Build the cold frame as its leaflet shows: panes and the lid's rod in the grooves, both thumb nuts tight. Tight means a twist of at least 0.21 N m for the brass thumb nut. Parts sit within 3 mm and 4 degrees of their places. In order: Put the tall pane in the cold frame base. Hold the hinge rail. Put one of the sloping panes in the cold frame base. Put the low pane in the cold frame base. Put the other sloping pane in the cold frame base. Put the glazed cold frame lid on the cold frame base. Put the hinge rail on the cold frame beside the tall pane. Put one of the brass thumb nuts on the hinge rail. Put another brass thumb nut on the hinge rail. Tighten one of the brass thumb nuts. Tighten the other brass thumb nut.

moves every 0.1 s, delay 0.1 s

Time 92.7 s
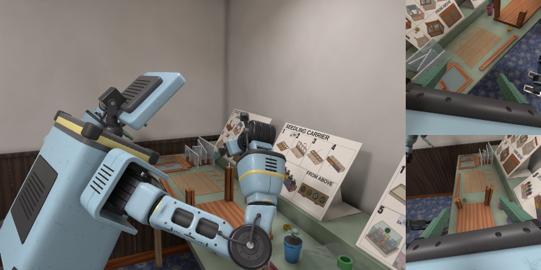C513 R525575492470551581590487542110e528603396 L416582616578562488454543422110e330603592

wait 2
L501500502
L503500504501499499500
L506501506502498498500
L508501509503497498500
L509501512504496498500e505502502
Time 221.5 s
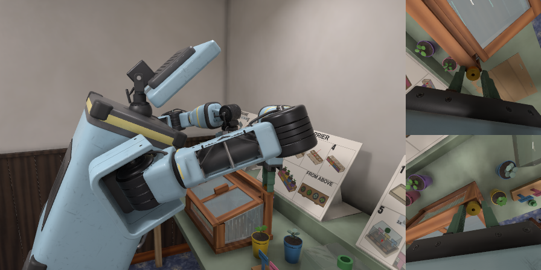C513 R555601474500600499525499403035e547534398 L529600540501600499409501541035e466562583

R500501499500445500500 L500500500501445500500
R500500500500445500500 L500500500500445500500
R500500500500446500500 L500500500500445500500
R500500500500446500500e502507499 L500500500500445500500
R500501500500446500500 L500500500500445499500
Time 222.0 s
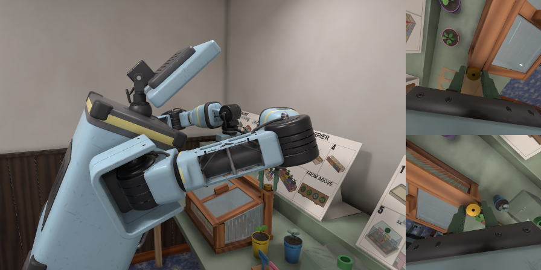C513 R556601474500600499596500472035e549539397 L529600540500600499418500442035e467561583

R500500500500446500500 L500500500500445499500e498496501
R500500500500446500500 L500500500500445500500
R500500500500446500500 L500500500500445500500
R500501500500446500500e502506500 L500501500500445500500
R500500500500445500500 L500500500500445500500
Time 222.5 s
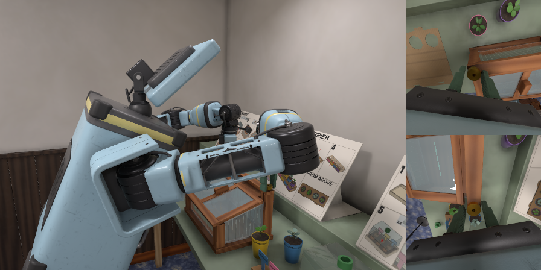C513 R555601474500600499574501568035e550543397 L529600540501600499509499400035e466560583

R500499500500446500500 L500500500500445500500
R500500500500446500500e501504500 L500499500500445500500e500495500
R500501500500446500500 L500500500500445500500
R500500500500448500500 L500500500500447500500
R500500500500456500500 L500500500500456500500
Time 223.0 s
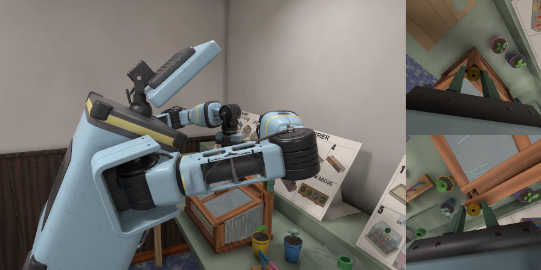C513 R556601474500600499480501598035e551546397 L529599540501600499590499457035e466559583

R500500500500471500465 L500500500500470501465
R500500500499495500500 L500500500500494501500
R500500500499517500500e499495501 L500500500500518500500
R500500500500536500500 L500500500500537500500
R500500500500548500500 L499500500500548500500
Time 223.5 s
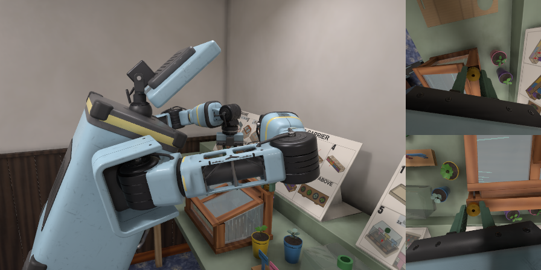C513 R555601474500600499450501587027e551547397 L529599540501600499599499489027e466559583

R500500500500552500500e499495500 L499500500500552500500
R500500500500553500500 L499500500500553500500
R500500499500553500500e499492500 L499500500500552500500
R500500499500553500500 L499500500500552500500
R500500499500552500500 L499500500500553500500e499499501
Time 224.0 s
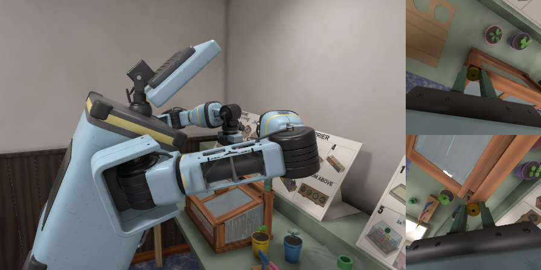C513 R555601474500600499542501591027e550544397 L530599540501600499548499412027e466560583

R500500499500553500500 L499500500500553500500
R500500499500554500500e498492501 L499500501500553500500
R500500499499553500500 L498500501500553501500
R500500499499553500500 L499500501500553501500
R500500499500553500500 L499500501500553501500
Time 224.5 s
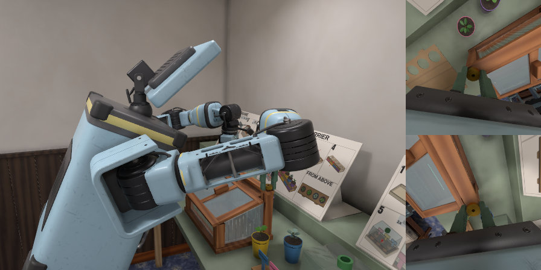C513 R556601474500600499599500513027e549541397 L530599539501600499452500412027e466561583

R500500499500553500500e497490501 L499500502500553500500
R499500499499553500500 L499500502500553500500
R499500499499553500500 L499500502500553500500
R499500499500553500500 L499500502501553500500e500498500
R499501500500552500500 L500500502501552500500
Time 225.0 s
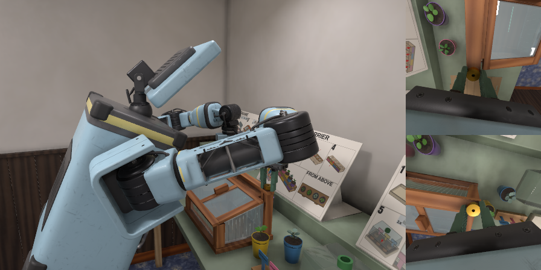C513 R556601474500600499565499424027e548537398 L529600539501600499400501493027e466562583

R499501500500550501500e497491503 L500500502500550500500
R499501500500542501500 L500500502500542500500
R499500500500530500500 L500500502500530500500
R499500500500517500500 L500500502500516500500
hold
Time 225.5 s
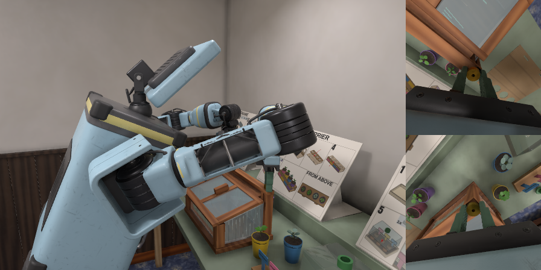C513 R556601474500600499488499401027e546533398 L529600539501600499427501568027e466562583

L501500502501501500500
hold
R499500500500502501500 L501500502500502500500
R499500500500511501500 L500500502500511500500
R499500500500520500500 L500500502501520500500
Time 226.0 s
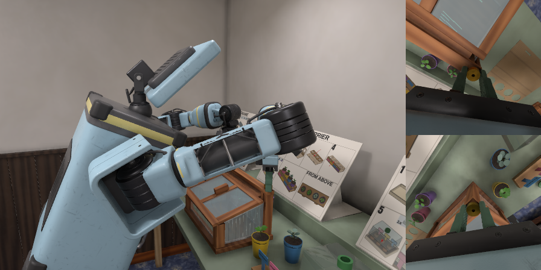C513 R556601474500600499482499402027e546532399 L529600539501600499432501573027e466562583

R499500500499525500500 L501500501501525500500
R499500500500525500500 L501500501500526500500
R500500500500519500500e498495502 L500500501500520500500
R500500500500512500500 L499500501500513500500
R500500500500509500500 L499500501500510500500
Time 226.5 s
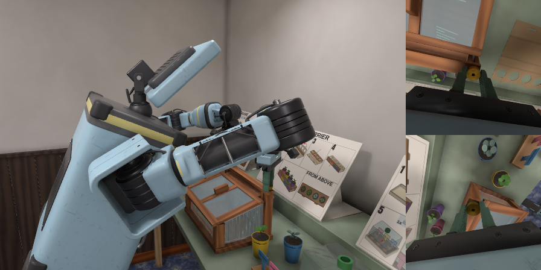C513 R556601474500600499446499416027e545530399 L529600540501600499465501594027e467562583

R500500500500508500500 L500500501500509500500
R500500500500509500500 L500500501501509500500
R500500500500510500500 L500500501501510500500
R500500500500516500500 L499500501500516500500
R500500500500522500500 L499500501500522500500
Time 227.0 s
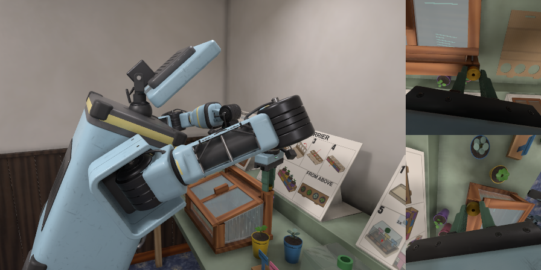C513 R556601474500600499433500426027e545529399 L530600539501600499483501599027e467563583

R500500500500493500500 L500500500500493500500
hold
hold
hold
hold
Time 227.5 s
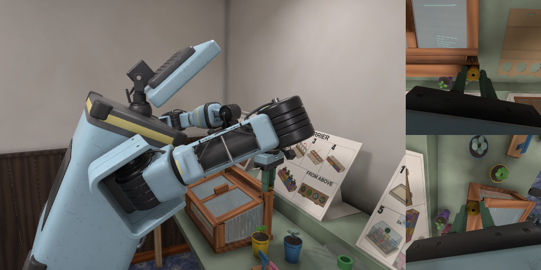C513 R556601474500600499432499427026e545530399 L529600539501600499484501599026e467563583

R500500500500516500500 L500500500500516500500e498489501
R500500500500530500500 L500500500500530500500
R500500500500523500500 L500500500500523500500
R500500500500509500500
hold
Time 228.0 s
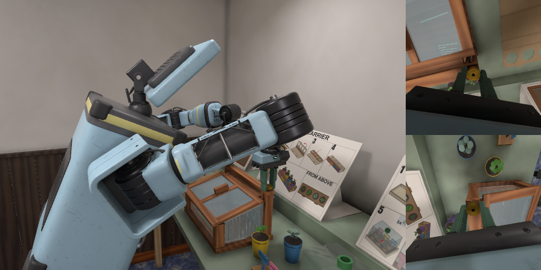C513 R556601474500600499414500448027e545528400 L529600539501600499512501599027e466560583

hold
R500500500500501500519 L500500500500502500519
hold
hold
hold
R500496500 L500496500
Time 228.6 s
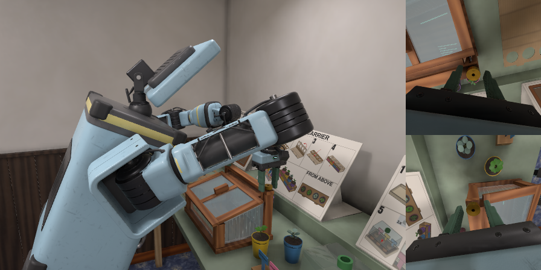C513 R556601474500600499414500449046e545528400 L529600539501600499514501599046e466560583

R500489500 L500490500
R499480499 L499481501
R497472497 L496472501e497476500
R492471490 L488470502e490472504
R485477480 L476476505e482481510
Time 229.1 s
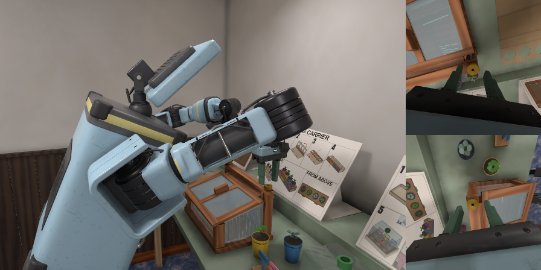C513 R555593473500600499414500450046e543525398 L529592540501600499514501599046e466555583

R478483472 L465483507e476493515
R473486465e486490463 L456486509e468495518
R471486463e488497460 L454486510e462487518
R472488463e491506460 L455487509e462488515
R478491470e494509468 L464490506e471495511
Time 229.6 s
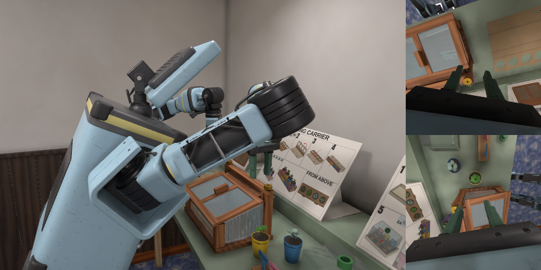C513 R544583457500600500414500450046e538520381 L509582543501600499514500599046e450548590

R486494479e497510478 L475494505500499501500e480499508
R493497489e500509488 L487497504
R497499495e501506496 L494499502
R499500499
hold
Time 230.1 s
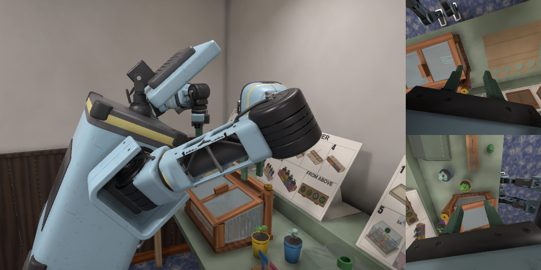C513 R537580447500600499414500450046e536525370 L497578545501600499513500599046e440546594

hold
hold
hold
hold
hold
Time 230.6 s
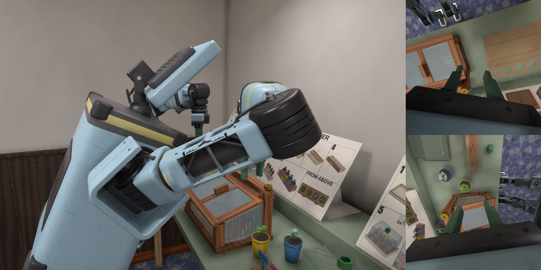C513 R537580447500600499414500450046e537525370 L497578545501600499513501599046e440546594

hold
hold
hold
hold
hold
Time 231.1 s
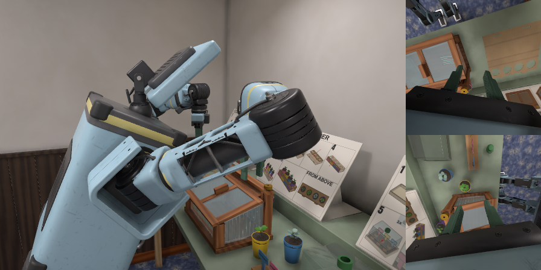C513 R537580447500600499414500450046e537525370 L497578545501600499513501599046e440546594

done
